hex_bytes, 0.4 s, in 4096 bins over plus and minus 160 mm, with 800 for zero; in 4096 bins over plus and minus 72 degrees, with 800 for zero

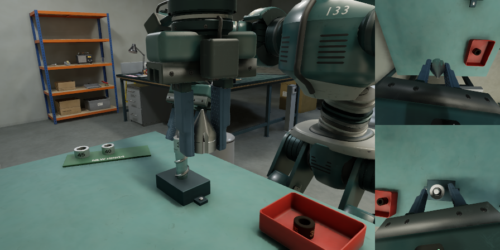R -20 198 574, -29 87 -40, -80 1 60, 52. L 15 108 296, 0 100 -1, 90 1 44, 31. Base. Camera 333, -1 28 96, 100 3 0

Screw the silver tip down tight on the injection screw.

9289455737EB801826868B6F92D818800800800FCC800800800
